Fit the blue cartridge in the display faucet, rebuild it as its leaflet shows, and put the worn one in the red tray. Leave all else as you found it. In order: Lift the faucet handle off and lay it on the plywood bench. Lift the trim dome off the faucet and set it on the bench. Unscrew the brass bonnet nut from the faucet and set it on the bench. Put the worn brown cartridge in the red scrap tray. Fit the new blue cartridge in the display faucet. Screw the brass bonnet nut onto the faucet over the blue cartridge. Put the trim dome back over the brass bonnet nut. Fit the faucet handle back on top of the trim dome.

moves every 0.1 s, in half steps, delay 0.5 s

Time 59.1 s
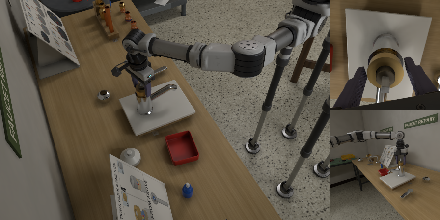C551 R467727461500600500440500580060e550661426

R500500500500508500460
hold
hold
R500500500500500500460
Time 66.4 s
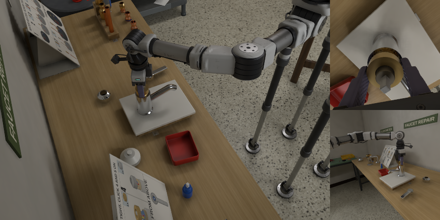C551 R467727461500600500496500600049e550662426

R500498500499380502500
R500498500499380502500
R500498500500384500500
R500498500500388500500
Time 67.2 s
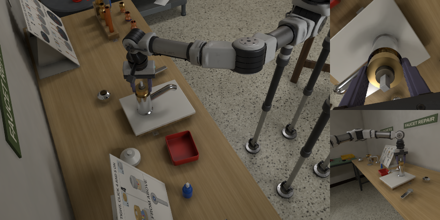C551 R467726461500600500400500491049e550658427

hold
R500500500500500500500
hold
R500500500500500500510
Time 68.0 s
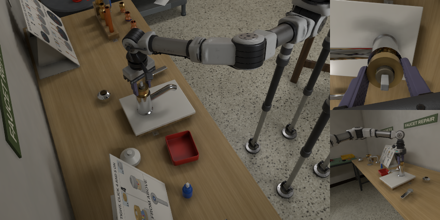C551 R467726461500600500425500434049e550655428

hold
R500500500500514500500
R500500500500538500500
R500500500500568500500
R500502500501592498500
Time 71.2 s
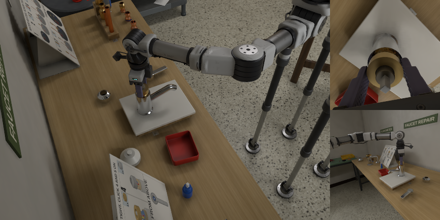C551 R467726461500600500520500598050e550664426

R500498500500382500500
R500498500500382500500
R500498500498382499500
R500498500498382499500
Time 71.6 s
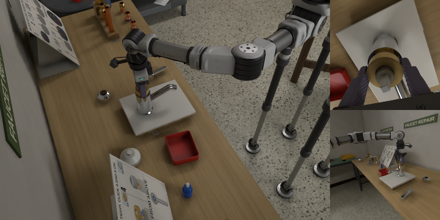C551 R467726461500600500469500595050e550663426

R500498500500382500500
R500498500499388502500
R500498500499406502500
R500498500498428499500
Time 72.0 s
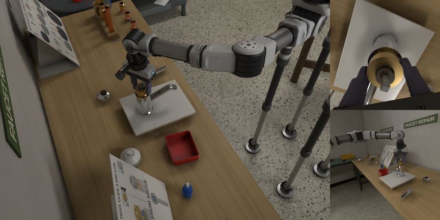C551 R467726461500600500409500542050e550660426

R500500500500458500500
R500500500500484500500
hold
hold
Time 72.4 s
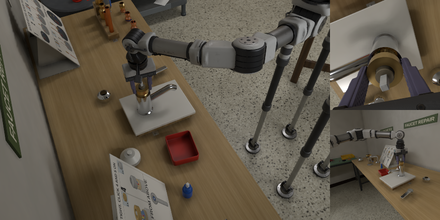C551 R467726461500600500411500455050e550656427

R500472500
R500442500
R496416505500504500500
R489418519500512500500
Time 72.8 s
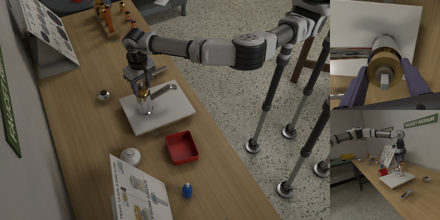C551 R467726461500600500425500434050e550655428

R471456557500536500500
R455508592501558498500
R449556606501568498500
R450580598500564500500
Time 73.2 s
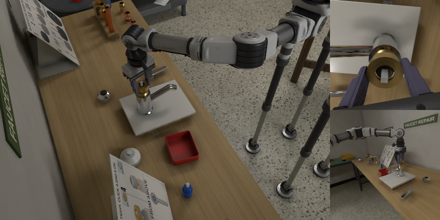C551 R467720461500600500425500434050e551653428

R457594588499558502500
R459602583499554502500
R463608580500550500500
R464610576500548500500
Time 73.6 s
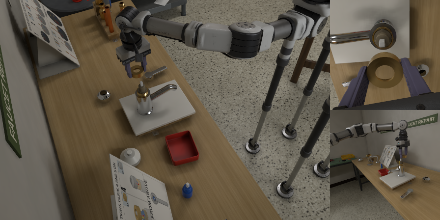C551 R462711471500600500412500453050e545651436

R468612569501546503500
R472614560501540503500
R481604538500526500500
R490588518500512500500
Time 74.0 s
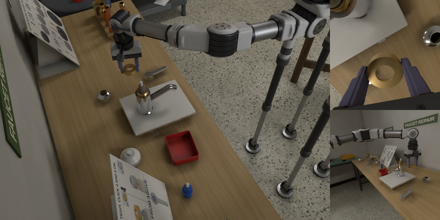C551 R453728490501600500400501493050e533662450

R497562503499504502500
R500538500
R500518500
hold
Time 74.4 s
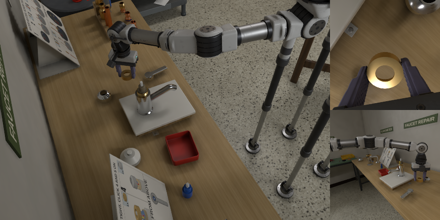C551 R446751504500600500403500525050e526677467

hold
R500508500
R500502500501500498520
hold
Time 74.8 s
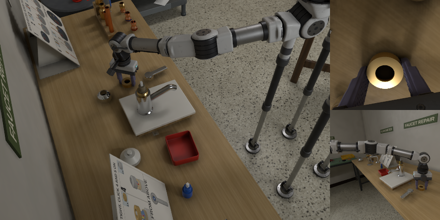C551 R444763507500600500405500530050e526685473

hold
hold
hold
hold
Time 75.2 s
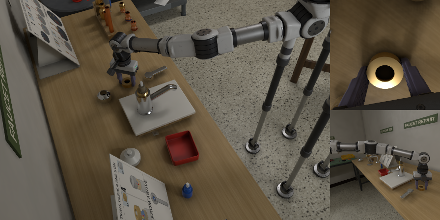C551 R444763507500600500405500530050e526685473

R500500500
hold
hold
R500474500
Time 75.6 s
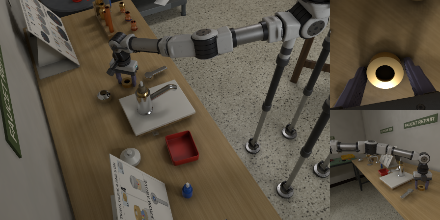C551 R444763507500600500405500530065e526685473

R501446498499500502500
R503416493498502505500
R509404484496508509496
R520402465489520519500
R532408446483530530492
R543410432476536535500
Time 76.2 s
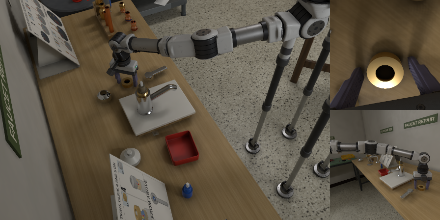C551 R444762507501600500405501530070e526684473

R549408428473538536489
R553408425469540536500
R555412424464540537500e584430413
R556416422458538536494e586470409
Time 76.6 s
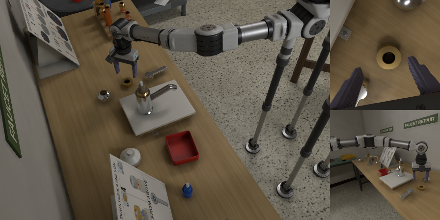C551 R446744503493600496407494536070e528671461

R557422420454536535492e587500407
R555432419450534535500e586504418
R554448421450532535500e585506430
R537484440461522524500e561512450
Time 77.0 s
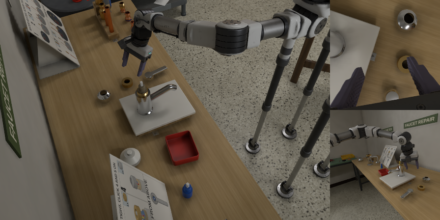C551 R456726488465592483423482561060e542651440

R514522463476512514500e523522477
R498534486e498520495
hold
hold
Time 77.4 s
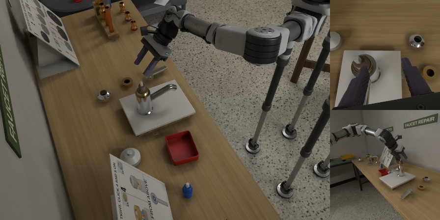C551 R468711472438572469446489583051e560647422

hold
hold
R491514496
R484526491
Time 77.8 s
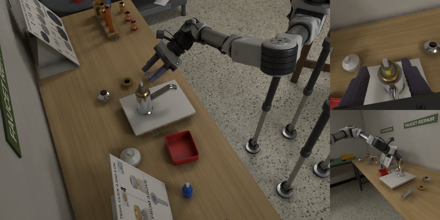C551 R473712463426557465457500590051e567650415

R477538488
R475542487
R476538490
R481532489
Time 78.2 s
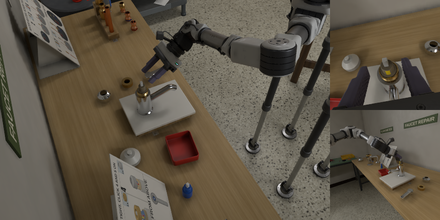C551 R473712463426557464456500590051e567650415

R489518495
hold
hold
R500500500500500500460
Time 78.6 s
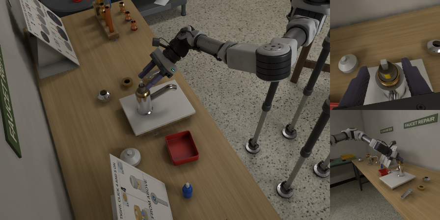C551 R468718461426557464456500590051e565655415

R500500500500500500460
R500500500500500500460
R500500500500500500460
hold
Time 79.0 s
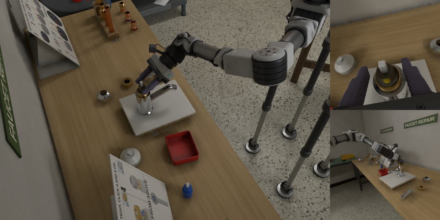C551 R466723460426557464456500590051e563658416

hold
hold
hold
R500484500e500482504
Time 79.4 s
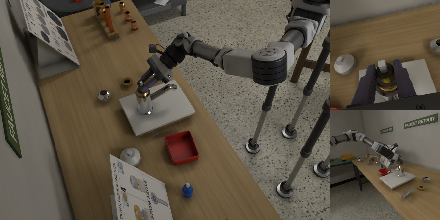C551 R466723460426557464456500590024e563658416

R500468500
R500454500
R500452500
R498454499
R499460497
R501476498
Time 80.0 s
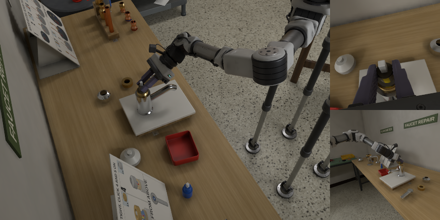C551 R466722460426557464456500590023e563657416

hold
hold
hold
R511496485501494498500
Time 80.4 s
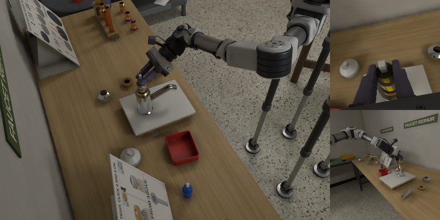C551 R466713460426558464456500590023e565652416

R526496466502486496500e522484490
R550512437504474495500e535492480
R567534416504466495500e539506476
R579552404504460495500e543518471
R580556402502458496500e541520472
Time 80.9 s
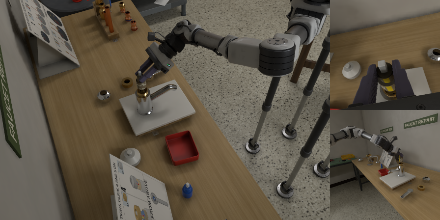C551 R466710460426557464456500590023e566650416

R580556402501458498500e540528474
R579558406499458502500e536528477
R575562409497460503500
R569564419495464502500
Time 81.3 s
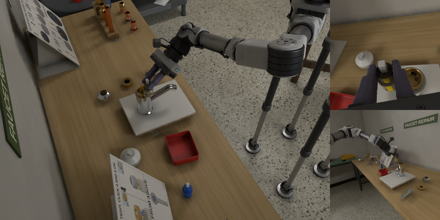C551 R475712448434560455443499582023e572649413

R549562443497476503500
R526556470497488501500
R509534489
R503514499500498500500
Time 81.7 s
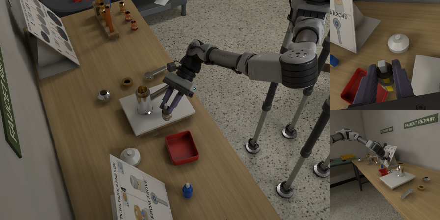C551 R491724429450561439422499562023e581654407

hold
hold
hold
hold
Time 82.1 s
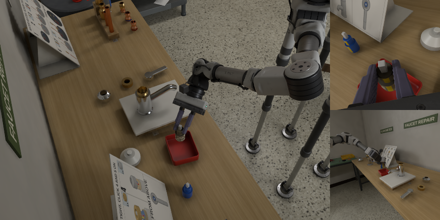C551 R501736416461559429412499547023e585662404

hold
R498498499
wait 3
R501522503
R501544503
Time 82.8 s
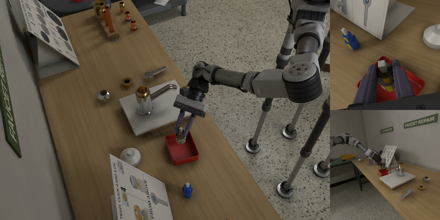C551 R502738416462559429411499546023e584663404

R502556501e483528504
R500552500e482526505
R502542501e490524502
R502532501
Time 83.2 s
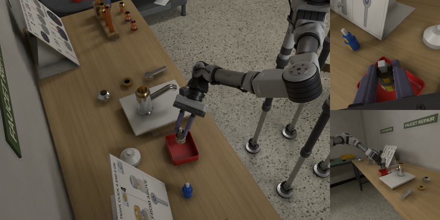C551 R502739416462559429411499546023e584664404

R500516500
hold
hold
hold
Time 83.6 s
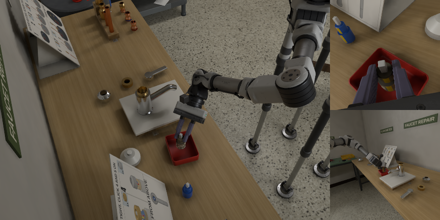C551 R502748416462559428411499546023e581668405

hold
R500502500
R500504500
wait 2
R500502500
R500502500500500500523
R500500500
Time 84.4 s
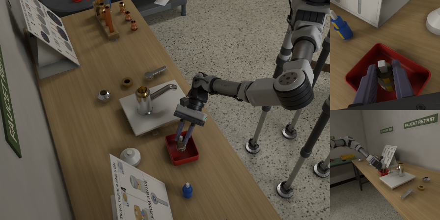C551 R502751416462558428411499546023e581671405

hold
hold
hold
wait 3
R504476511
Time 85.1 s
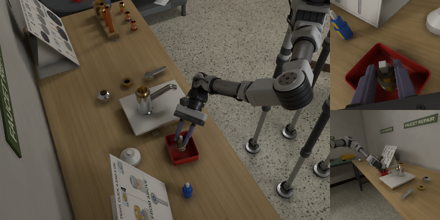C551 R502751416462558428411499546034e580672405

R511452516500502500500
R518430499503510499500
R523428467503518497500
R522444425503530497500e615420483
R520468395501538498503e635428487
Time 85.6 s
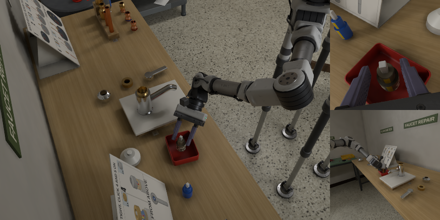C551 R502751416462558428411499546046e581672405

R520482380500542500500e646456492
R521490378497542501500e647498495
R521500378497542503500e639538498
R517512387496538505500e614568500
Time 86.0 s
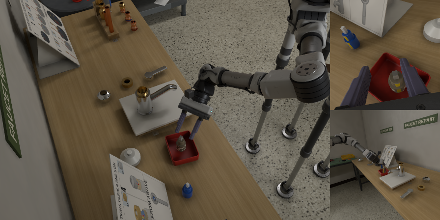C551 R506737411455560434417499556046e595658402

R507530420496526505500e577586499
R495542456497514503500e538594497
R491534485e514566498
R495514496
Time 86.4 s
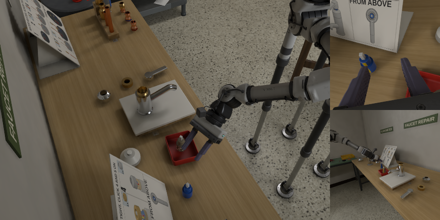C551 R510734390440560447434500575049e617653401

hold
hold
hold
R493514495e496524498
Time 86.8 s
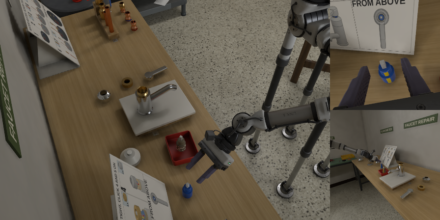C551 R510740376430557457447500585049e633668401

R488528488e494550499
R481540483e491568500
R479542482e490566502
R480540485e486554502
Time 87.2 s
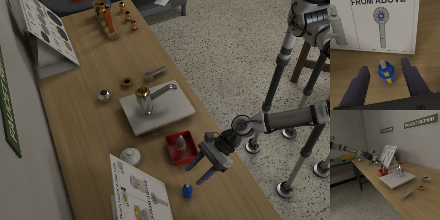C551 R510741376430557457447500585049e634672400

R484532486e484536502
R491518492e487520501
R497508497
hold
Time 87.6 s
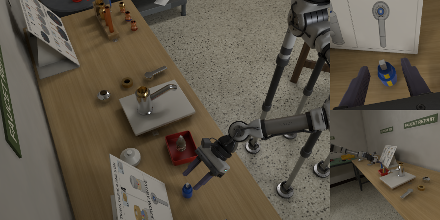C551 R507747373430557457447500585049e633679400

R500500500500500500460
R500500500500500500460
R500500500500500500460
R500500500500500500460
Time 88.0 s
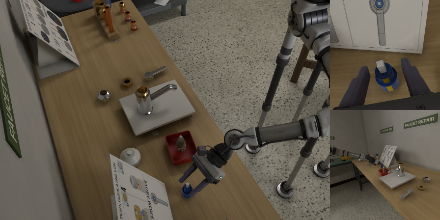C551 R504752371430557457447500585049e630688401

R500500500500500500468
hold
R500500500
hold
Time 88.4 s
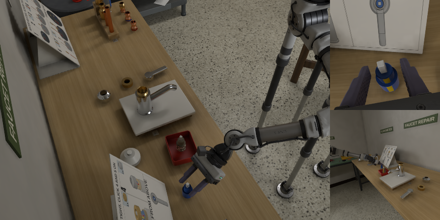C551 R505752371430557457447500585039e630688401

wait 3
R500476500
R499448502
R494422515e499430493
R485412535500502500500e490424493
R473420562501506498500
R462434586503510499500
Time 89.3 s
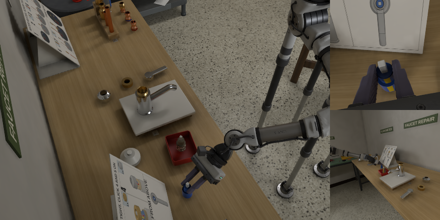C551 R505752371430557457447500585023e630687401

R456444601502512501500e467470496
R453448606500512500500e453472497
R455450607500510500500e449472497
R455450607500510500500e446474498
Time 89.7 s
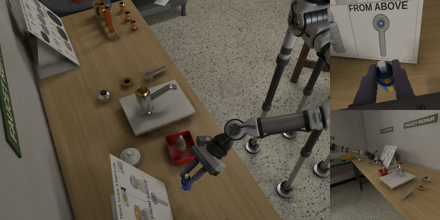C551 R503739374430557457448500585023e630676400

R453450606502510501500e441474500
R453452606502512501500e435474504
R453450606502512501500e431472507
R455452607500512500500e428474510
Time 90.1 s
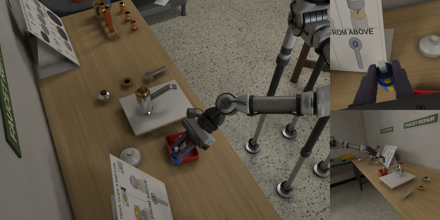C551 R495727393427558463454500589023e623669399

R456460605500510500500e422480514
R458472602501508503500e420488517
R466488583501506503500
R475504561
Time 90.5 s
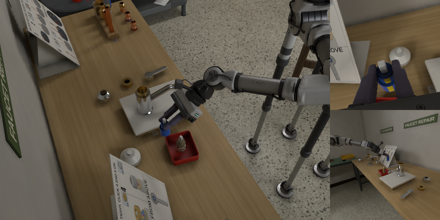C551 R486717415425558468461499592023e611664399

R486508531
R495506511
R500502500
hold
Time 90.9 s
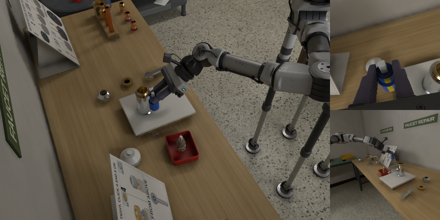C551 R477709436423558474467499594023e596659402

hold
R490500518
R481500538
R474500554e442496523
